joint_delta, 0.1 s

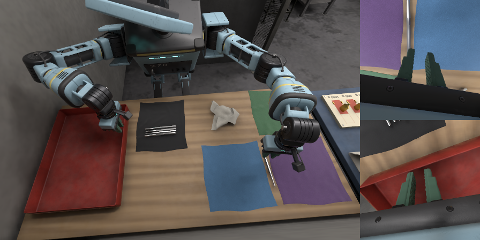R joints 146 47 -103 107 -73 90 -24, 494 -228 954, 0 0 -100, 99 -14 0, 17. L joints 131 33 -87 46 -90 100 3, 672 364 949, 1 0 -100, -18 -98 0, 20. Torso joints 325. Base. Camera 862 28 1597, -51 1 -86, 8 100 -4

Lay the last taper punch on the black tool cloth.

L486491495443490482517500 B500500500
